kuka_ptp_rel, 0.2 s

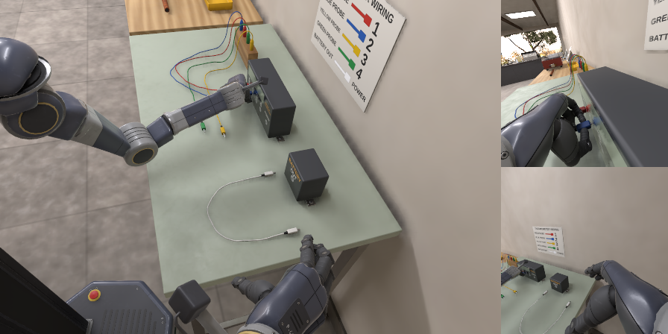R joints 29 59 -25 95 76 -87 22, 519 -84 350, -8 69 -72, 89 38 27, 96, tips 15 -12 123, 21 106 124, 4 106 125, -13 107 122, -28 104 102. L joints 44 40 -13 55 -40 -56 93, 525 678 36, 40 36 -84, 26 -93 -27, 2, tips 16 -34 106, 18 -58 108, 7 -45 63, -10 -43 56, -22 -42 51. Torso joints 615. Base. Camera 446 -270 800, 7 63 -78, 100 -3 7

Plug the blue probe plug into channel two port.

R: PTP_REL {A1 0.03, A2 -0.01, A3 0.02, A4 0.10, A5 0.02, A6 -0.03, A7 0.05}
L: PTP_REL {A1 -0.01, A2 0.13, A3 0.01, A4 -0.20, A5 -0.01, A6 0.08, A7 0.06}
L: GRIP(0.0)
